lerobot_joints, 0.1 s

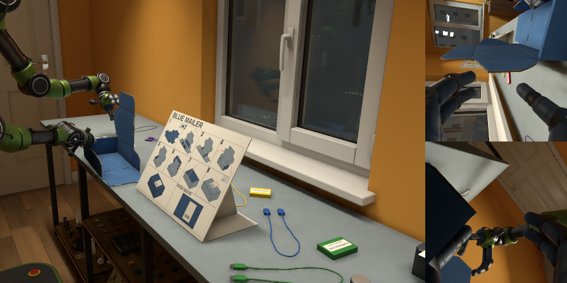R joints -33 -20 100 25 -17 -92, 387 113 108, 23 97 -8, -79 23 57, 68, tips 0 -41 146, 12 44 146, -12 44 147. L joints 19 24 69 40 -107 -105, 568 184 176, -5 -99 -14, 1 14 -99, 53, tips 0 36 146, 12 -34 146, -12 -34 146. Torso joints 633. Base. Camera -60 -1471 533, 56 78 -28, 82 -57 2
{"right_j1.pos": -33.4, "right_j2.pos": -19.5, "right_j3.pos": 99.9, "right_j4.pos": 24.7, "right_j5.pos": -17.0, "right_j6.pos": -91.8, "right_grip.pos": 54, "right_thumb_x.pos": 0.0, "right_thumb_y.pos": -40.7, "right_thumb_z.pos": 145.6, "right_index_x.pos": 11.5, "right_index_y.pos": 44.0, "right_index_z.pos": 146.3, "right_middle_x.pos": -11.5, "right_middle_y.pos": 43.8, "right_middle_z.pos": 146.8, "left_j1.pos": 19.1, "left_j2.pos": 23.9, "left_j3.pos": 68.9, "left_j4.pos": 40.1, "left_j5.pos": -106.7, "left_j6.pos": -105.2, "left_grip.pos": 42, "left_thumb_x.pos": 0.0, "left_thumb_y.pos": 35.5, "left_thumb_z.pos": 145.5, "left_index_x.pos": 11.5, "left_index_y.pos": -34.4, "left_index_z.pos": 146.4, "left_middle_x.pos": -11.5, "left_middle_y.pos": -34.4, "left_middle_z.pos": 146.3, "t1.pos": 633.1, "forward.pos": 0.0, "left.pos": 0.0, "turn_left.pos": 0.0}

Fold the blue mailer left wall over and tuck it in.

{"right_j1.pos": -32.9, "right_j2.pos": -19.0, "right_j3.pos": 98.1, "right_j4.pos": 25.6, "right_j5.pos": -19.3, "right_j6.pos": -92.1, "right_grip.pos": 83, "right_thumb_x.pos": 0.0, "right_thumb_y.pos": -77.9, "right_thumb_z.pos": 139.4, "right_index_x.pos": 11.5, "right_index_y.pos": 44.1, "right_index_z.pos": 146.3, "right_middle_x.pos": -11.5, "right_middle_y.pos": 43.9, "right_middle_z.pos": 146.8, "left_j1.pos": 15.2, "left_j2.pos": 22.0, "left_j3.pos": 71.8, "left_j4.pos": 41.0, "left_j5.pos": -104.8, "left_j6.pos": -101.1, "left_grip.pos": 42, "left_thumb_x.pos": 0.0, "left_thumb_y.pos": 35.4, "left_thumb_z.pos": 145.5, "left_index_x.pos": 11.5, "left_index_y.pos": -34.4, "left_index_z.pos": 146.3, "left_middle_x.pos": -11.5, "left_middle_y.pos": -34.4, "left_middle_z.pos": 146.2, "t1.pos": 631.7, "forward.pos": 0.1, "left.pos": 0.1, "turn_left.pos": 0.0}
